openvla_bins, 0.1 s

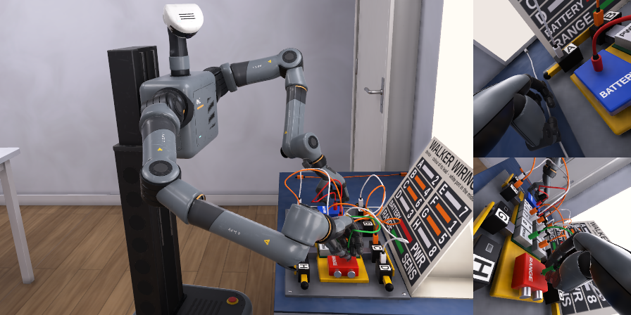R 266 231 1066, 51 79 34, 41 -57 71, 0, tips 16 42 122, 25 61 125, 6 52 123, -13 52 121. L 315 157 1476, -6 95 31, -99 -9 9, 7, tips 17 -30 107, 25 -62 109, 6 -43 75, -13 -40 66. Base. Camera 623, -5 -95 -30

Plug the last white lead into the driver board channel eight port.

128 129 128 128 128 128 1 128 131 126 128 126 127 128 127 127 128 128 128 128 128 128 128 128 128 19 128 128 128 128 128 128 128 128 128 128 128 128 128 128 128
